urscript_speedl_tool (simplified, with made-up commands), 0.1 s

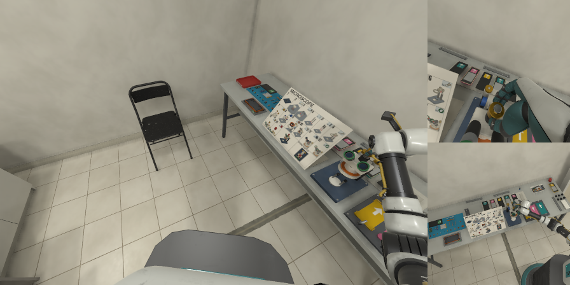R 650 510 386, -8 95 29, 95 -1 31, 27, tips 14 24 125, 24 66 125, 6 66 125, -10 43 56, -22 42 51. Base. Camera 783, 0 76 65, 100 0 0

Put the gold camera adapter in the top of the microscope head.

speedl(in_tool([-0.004, -0.002, 0.017, 0.00, 0.00, 0.00]), a=5)
rq_move(222)
set_thumb([0.000, 0.000, 0.000])
set_index([0.000, 0.000, 0.000])
set_middle([0.000, 0.000, 0.000])
set_ring([0.000, 0.000, 0.000])
set_little([0.000, 0.000, 0.000])
set_base([0.000, 0.000, 0.00])
